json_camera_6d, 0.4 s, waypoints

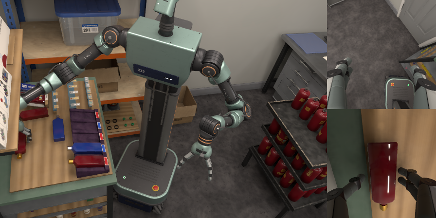R -753 163 1526, -14 69 71, 94 -13 31, 73, tips 0 -46 145, 12 44 146, -12 45 146. L 141 282 1331, -24 91 34, -95 -30 11, 126, tips 0 75 145, 12 -74 147, -12 -74 147. Base. Camera 1331, 13 -69 -71
{"right": {"position": [-0.753, 0.163, 1.526], "rotation": [-0.304, -0.709, 0.636, 0.942, -0.125, 0.311], "gripper": 0.073, "thumb": [0.000, -0.046, 0.145], "index": [0.012, 0.044, 0.146], "middle": [-0.012, 0.045, 0.146]}, "left": {"position": [0.141, 0.282, 1.331], "rotation": [-0.203, 0.291, -0.935, -0.949, -0.295, 0.114], "gripper": 0.126, "thumb": [0.000, 0.075, 0.145], "index": [0.012, -0.074, 0.147], "middle": [-0.012, -0.074, 0.147]}, "base": [0.000, 0.000, 0.000]}

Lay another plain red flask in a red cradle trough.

{"right": {"position": [-0.753, 0.166, 1.530], "rotation": [-0.304, -0.708, 0.637, 0.944, -0.133, 0.302], "gripper": 0.074, "thumb": [0.000, -0.046, 0.145], "index": [0.012, 0.045, 0.146], "middle": [-0.012, 0.045, 0.146]}, "left": {"position": [0.142, 0.282, 1.331], "rotation": [-0.203, 0.291, -0.935, -0.948, -0.296, 0.114], "gripper": 0.126, "thumb": [0.000, 0.075, 0.145], "index": [0.012, -0.074, 0.147], "middle": [-0.012, -0.074, 0.147]}, "base": [0.000, 0.000, 0.000]}
